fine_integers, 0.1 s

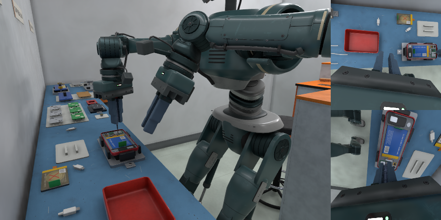R 450 -4 82, 0 0 -100, 90 44 0, 9. L 438 233 135, 49 -11 -87, -20 -98 1, 16. Base. Camera 592 629 290, -42 -86 -28, -90 44 -2
45024,-443,8180,16607,26650,-28,892,43768,23252,13526,29585,-3016,7902,1562,0,0,0

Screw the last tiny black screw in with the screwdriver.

45047,-438,8081,21981,22423,-168,0,43794,23254,13516,29586,-3015,7898,1562,-10,5,2
